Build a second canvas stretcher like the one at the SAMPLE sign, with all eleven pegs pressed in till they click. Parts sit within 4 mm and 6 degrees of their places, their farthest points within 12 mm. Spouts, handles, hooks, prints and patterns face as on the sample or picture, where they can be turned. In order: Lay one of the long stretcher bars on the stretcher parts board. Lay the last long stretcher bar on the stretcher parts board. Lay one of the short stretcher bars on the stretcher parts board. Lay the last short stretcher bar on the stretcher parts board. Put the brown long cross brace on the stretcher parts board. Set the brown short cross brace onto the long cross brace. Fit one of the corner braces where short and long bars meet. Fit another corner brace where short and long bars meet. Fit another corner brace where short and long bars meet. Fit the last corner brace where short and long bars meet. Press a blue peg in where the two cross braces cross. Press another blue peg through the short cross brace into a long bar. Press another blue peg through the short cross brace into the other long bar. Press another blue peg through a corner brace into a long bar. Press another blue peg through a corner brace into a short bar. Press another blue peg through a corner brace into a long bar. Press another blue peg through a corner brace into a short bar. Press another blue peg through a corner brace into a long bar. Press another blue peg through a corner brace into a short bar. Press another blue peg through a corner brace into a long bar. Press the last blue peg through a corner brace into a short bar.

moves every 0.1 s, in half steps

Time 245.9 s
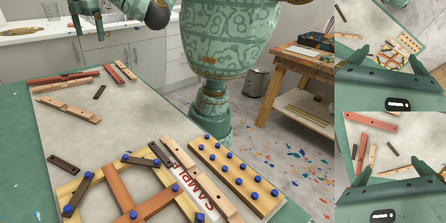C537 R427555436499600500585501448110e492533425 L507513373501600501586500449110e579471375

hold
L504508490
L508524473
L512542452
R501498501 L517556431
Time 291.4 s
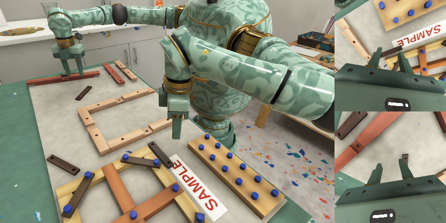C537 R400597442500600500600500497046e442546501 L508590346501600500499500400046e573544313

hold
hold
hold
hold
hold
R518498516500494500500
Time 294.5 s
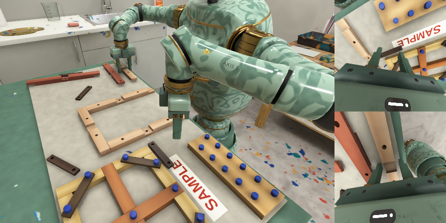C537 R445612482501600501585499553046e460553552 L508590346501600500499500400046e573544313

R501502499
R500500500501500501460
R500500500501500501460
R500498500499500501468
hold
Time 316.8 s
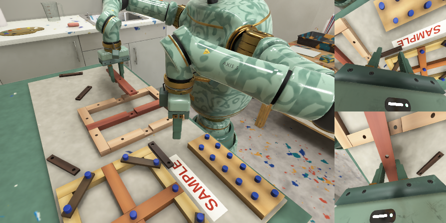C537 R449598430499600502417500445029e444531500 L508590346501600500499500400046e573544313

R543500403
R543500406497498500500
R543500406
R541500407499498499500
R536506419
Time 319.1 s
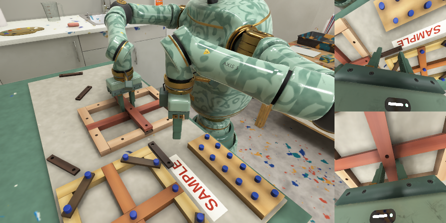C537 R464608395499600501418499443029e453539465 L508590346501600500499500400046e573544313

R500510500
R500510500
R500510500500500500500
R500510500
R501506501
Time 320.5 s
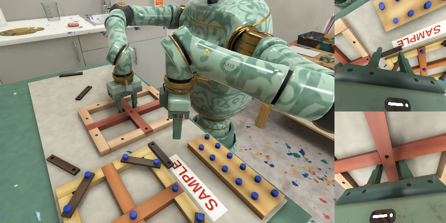C537 R463612395499600501418500443046e453541464 L508590346501600500499500400046e573544313

R501476501 L480500497501504501490
R501450504 L456502492500508503500
R495432524 L431506489500510506500
R492428549 L411508485500514506500
R487444576 L401506484501516507500
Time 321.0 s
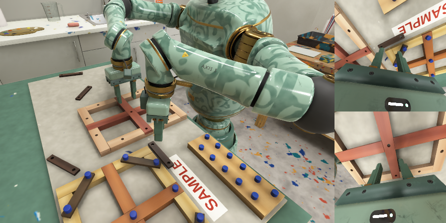C537 R463598400499600500418499443046e451532470 L494592343498600501491501400036e561544313

R484466599 L400506482501516507500
R484480607 L400508482501516507500
R484482607 L400508482500518508500
R482482609 L400508482500518508500
R482480609 L400508482500516508500
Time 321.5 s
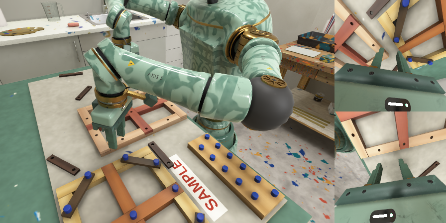C537 R458591428499600500418499443046e446527499 L466594338493600504475502403036e540547318

R482482609 L398506484500516508500
R484482610 L397506482501516510500
R484480610 L399508481500516508500
R482482609 L403510482500516508500
R482482609 L420522486501514507500
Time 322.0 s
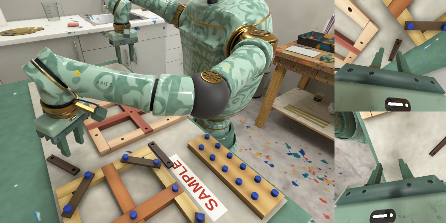C537 R454586457499600500418499443046e451525529 L439597334488599507461502408036e518551330

R484482607 L439532489500510506500
R487482596501500501500 L469532494
R488486583 L489528497
R492488563 L497516497
R493492542
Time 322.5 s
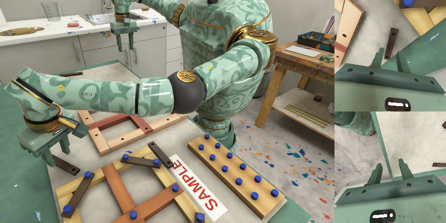C537 R450582481499600499418499443046e463530552 L431605332486599508457501410036e510555337

R495496521 L500500500
hold
hold
hold
L503510503
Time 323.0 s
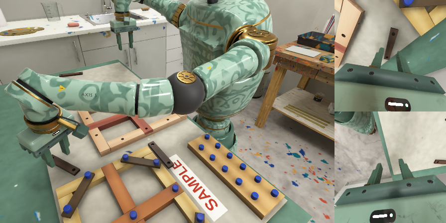C537 R449582484499600500418499443046e465530554 L430605332486599508457501410036e510555337

L503520506500502503500
L501524504
L501522501
L500520500
L500516500
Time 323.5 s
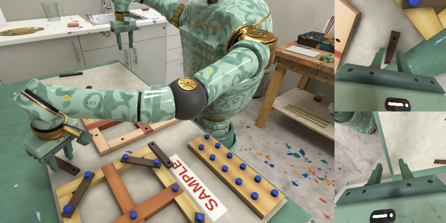C537 R449582484499600500418499443046e465530554 L431611333485599508456500410036e511558336

hold
L501502501
hold
L501500501500500500464
hold
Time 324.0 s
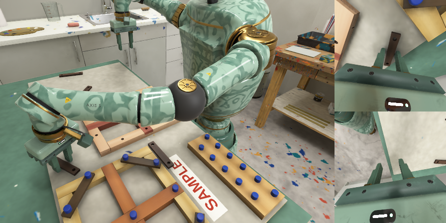C537 R449582484499600500418499443046e465530554 L431613333485598508456500410019e511559337

L501498499
hold
hold
hold
L501476501
L503454503
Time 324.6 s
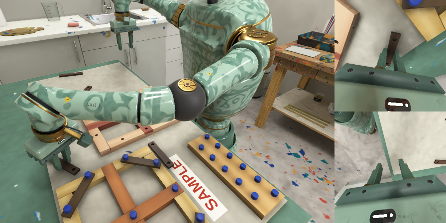C537 R449582484499600500418499443046e465530554 L431611333485598508456500410019e512558336

L513442510500496500500e509466486
L524440522500492500500
L547458541500486500500
L568484559501480499500
L581496570501476499500
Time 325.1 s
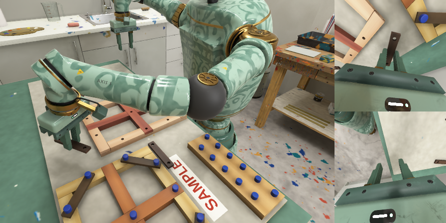C537 R449582484499600500418499443046e465530554 L440599342483598505466499406019e521552328

L581500570503476497500
L572502564501480496500
L560506554500484497500
L538516533501490499500
L515524513
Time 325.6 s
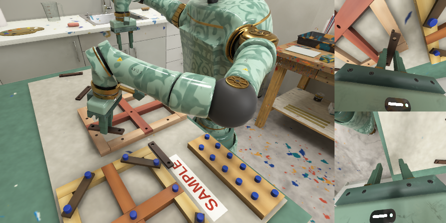C537 R449582484499600500418499443046e465530554 L457600356483599503482500402019e531550322

L504526504501498499500
L500520500
L500510500
L501504501
hold
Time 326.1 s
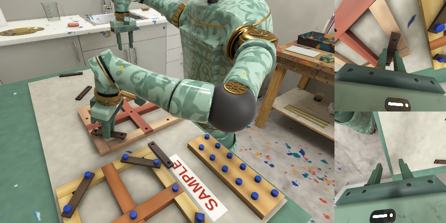C537 R449582484499600500418499443046e465530554 L457605357484599503483500401019e531553322

hold
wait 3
L501504499
L500508497500500503500
L500510497
L500508500500500500510
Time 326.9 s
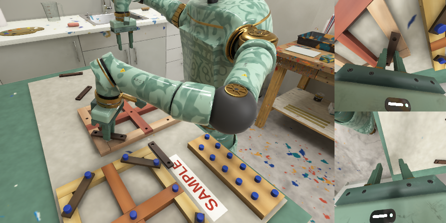C537 R449582484499600500418499443046e465530554 L457607356483598503483500401019e532554321

L501504501500500500506
R501500501
hold
hold
hold
